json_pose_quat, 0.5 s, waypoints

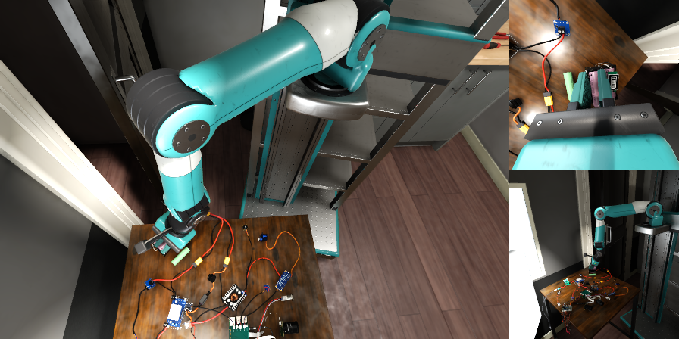R 543 -445 737, 29 -44 -85, -48 -83 27, 15. Camera 710 -220 1462, -53 -1 -85, -14 99 7
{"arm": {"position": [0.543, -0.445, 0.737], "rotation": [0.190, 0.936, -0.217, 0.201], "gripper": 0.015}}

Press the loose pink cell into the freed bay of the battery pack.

{"arm": {"position": [0.544, -0.445, 0.731], "rotation": [0.191, 0.936, -0.217, 0.202], "gripper": 0.008}}
